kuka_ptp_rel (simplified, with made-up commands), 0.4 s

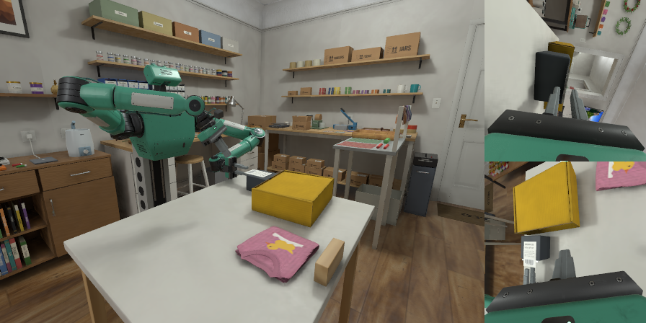R joints 116 39 -112 97 -75 51 48, 684 -128 217, 37 39 -84, 18 -92 -35, 0. L joints 73 35 -111 124 -27 -96 16, 582 111 74, 100 0 -1, 1 -1 100, 21. Torso joints 534. Base. Camera 1264 -746 401, -61 75 -25, 77 63 0

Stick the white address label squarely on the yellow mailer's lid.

R: GRIP(0.5)
L: PTP_REL {A1 0.30, A2 0.12, A3 0.86, A4 -2.27, A5 0.83, A6 2.56, A7 0.38}
L: GRIP(17.1)
